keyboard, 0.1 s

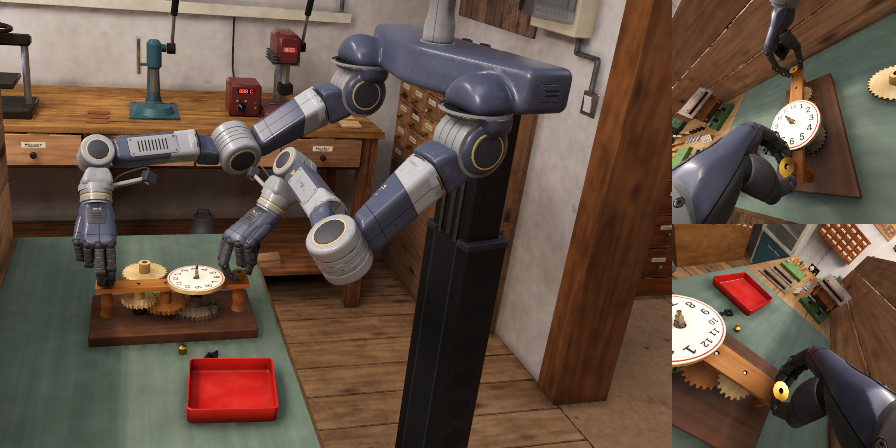R -388 656 1253, 0 100 0, 28 0 -96, 23, tips 16 27 124, 24 65 125, 6 65 125, -10 42 56, -22 41 51. L -137 656 1318, 0 100 1, 74 0 67, 23, tips 14 -27 124, 24 -66 125, 6 -65 125, -10 -42 56, -22 -41 51. Base. Camera 777, 3 38 93, 100 -9 0

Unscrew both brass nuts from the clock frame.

R> d1 e7 z5 thumb 0 -2 0 index 0 2 0 middle 0 2 0 L> e7 z5 thumb 0 1 0 index 0 -1 0 middle 0 -1 0
